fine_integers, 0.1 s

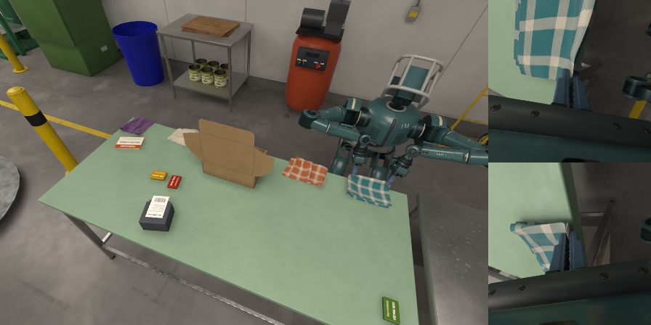R 355 -111 849, 44 9 -89, -90 0 -44, 4. L 354 60 851, 43 -21 -88, -90 1 -44, 4. Base. Camera 1364 -392 1857, -64 -22 -74, -36 93 2
35476,-11129,84850,-19554,19112,-3685,356,35394,6040,85118,-19796,21001,-6915,376,0,0,0

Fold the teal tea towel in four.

34776,-11040,84044,-19618,19191,-3568,0,34648,6086,84363,-19793,21090,-6874,30,0,1,0
